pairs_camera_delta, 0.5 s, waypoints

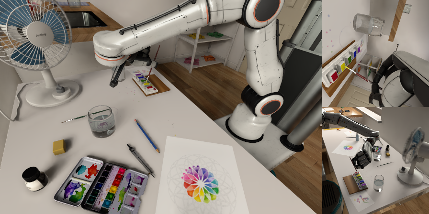R -29 -202 719, 75 10 66, -50 -57 65, 0, tips 24 56 155, 27 77 156, 9 64 89, -15 61 80, -31 58 73. Base. Camera 436, 7 -77 -63

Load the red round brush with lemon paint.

position x=+7 y=-10 z=-23 rotation rx=-0.7 ry=-1.0 rz=+0.2 thumb thumb_x=+2 thumb_y=+5 thumb_z=-3 index index_x=+1 index_y=-5 index_z=-3 middle middle_x=+0 middle_y=+0 middle_z=+0 ring ring_x=+1 ring_y=+0 ring_z=+0 little little_x=+1 little_y=+1 little_z=+0 | base forward=+0 left=+0 turn_left=+0.0
